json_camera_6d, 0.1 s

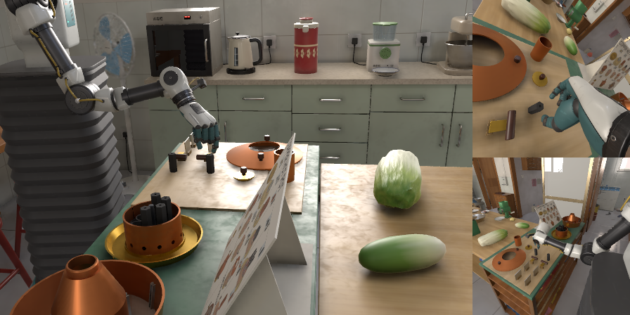R -89 -32 1409, 4 93 36, 76 20 -61, 25, tips 15 19 124, 15 75 126, 6 43 74, -10 40 66, -22 39 60. Base. Camera 567, -4 -93 -36
{"arm": {"position": [-0.089, -0.032, 1.409], "rotation": [0.643, -0.297, 0.706, 0.765, 0.200, -0.613], "gripper": 0.025, "thumb": [0.015, 0.019, 0.124], "index": [0.015, 0.075, 0.126], "middle": [0.006, 0.043, 0.074], "ring": [-0.010, 0.040, 0.066], "little": [-0.022, 0.039, 0.060]}, "base": [0.000, 0.000, 0.000]}

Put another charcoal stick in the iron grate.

{"arm": {"position": [-0.087, -0.023, 1.417], "rotation": [0.643, -0.297, 0.706, 0.765, 0.199, -0.613], "gripper": 0.021, "thumb": [0.015, 0.024, 0.125], "index": [0.014, 0.070, 0.126], "middle": [0.006, 0.044, 0.074], "ring": [-0.010, 0.040, 0.066], "little": [-0.021, 0.039, 0.059]}, "base": [0.000, 0.000, 0.000]}
